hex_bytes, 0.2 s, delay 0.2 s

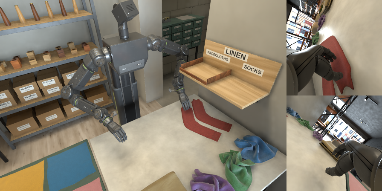R -180 786 675, 37 86 -34, 60 -50 -63, 42, tips 12 12 105, 18 66 105, 4 67 105, -10 67 102, -23 69 92. L 255 874 1029, 30 95 -1, -4 2 100, 43, tips 12 -11 105, 18 -67 105, 3 -67 106, -11 -68 102, -23 -70 92. Base. Camera 907, -4 58 81, 100 8 0

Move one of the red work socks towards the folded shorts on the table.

8008008008008008007AC8008008008008008008008008008008008008008008007FF805805800800800772800800800800800800800800800800800800800800800800800800
